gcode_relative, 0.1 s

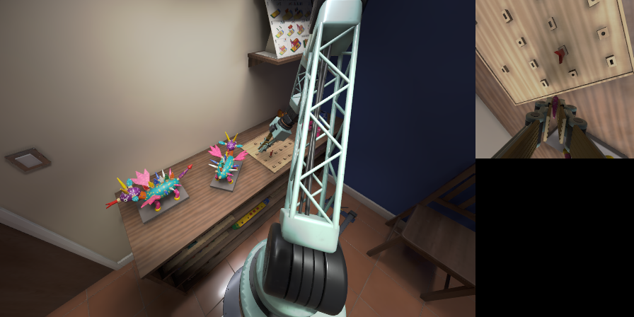R 593 -494 109, 38 28 -88, -83 52 -19, 10. Camera 44 158 833, 56 -45 -70, -63 -78 0

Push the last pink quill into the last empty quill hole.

G91 G1 X16.6 Y10.7 Z11.6 A-2.7 B-1.1 C-1.0 S0.0
